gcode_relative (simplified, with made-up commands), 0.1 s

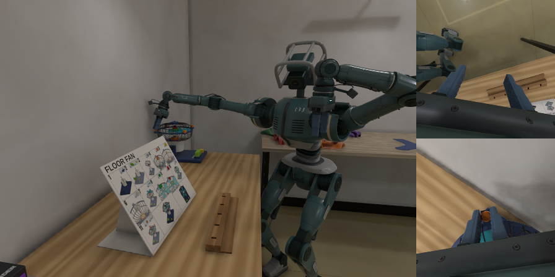R 524 -666 216, 42 -4 -91, -6 -100 2, 17. L 369 301 330, 1 -1 -100, 99 16 0, 68. Base. Camera 1194 739 507, -59 -77 -23, -79 61 0

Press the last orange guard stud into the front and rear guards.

T1 G91 G1 X-0.1 Y0.6 Z-2.7 A0.0 B0.0 C0.0 S0.0
